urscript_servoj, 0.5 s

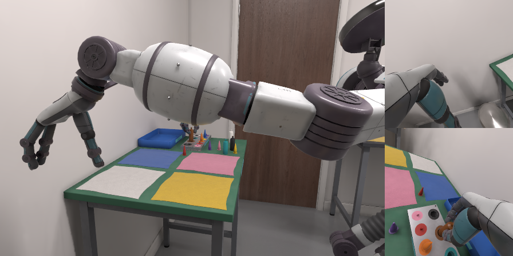R joints 96 45 -49 76 79 -70 -19, 901 -315 86, 0 1 -100, 76 65 1, 18, tips 22 38 153, 30 77 154, 6 75 154. L joints 118 51 -64 52 -113 70 -170, 954 610 216, 0 0 -100, -98 -20 0, 119, tips 21 13 152, 30 -130 154, 6 -130 154. Torso joints 372. Base. Camera 535 1078 413, 25 -95 -21, -97 -25 0
servoj([1.6700, 0.7889, -0.8505, 1.3300, 1.3802, -1.2304, -0.3393]) # right
rq_move(216) # right
set_thumb([0.022, 0.038, 0.153]) # right
set_index([0.030, 0.077, 0.154]) # right
set_middle([0.006, 0.075, 0.154]) # right
servoj([2.0538, 0.8886, -1.1257, 0.9142, -1.9662, 1.2157, -2.9611]) # left
rq_move(0) # left
set_thumb([0.021, 0.013, 0.152]) # left
set_index([0.030, -0.130, 0.154]) # left
set_middle([0.006, -0.130, 0.154]) # left
set_torso([0.372])
set_base([0.000, 0.000, 0.0000])

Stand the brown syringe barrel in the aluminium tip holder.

servoj([1.6511, 0.7869, -0.8502, 1.3280, 1.3747, -1.2131, -0.3461]) # right
rq_move(249) # right
set_thumb([0.023, 0.044, 0.152]) # right
set_index([0.029, 0.074, 0.153]) # right
set_middle([0.006, 0.073, 0.153]) # right
set_base([0.000, 0.000, -0.0001])
